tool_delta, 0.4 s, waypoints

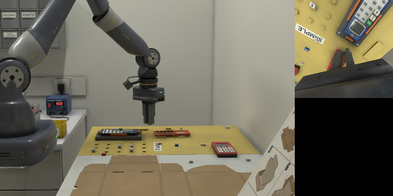R 3 332 1462, 1 100 0, -76 1 65, 13. Base. Camera 393, 0 17 99, 100 1 0

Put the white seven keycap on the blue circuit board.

R566595501498505581496 B500500500
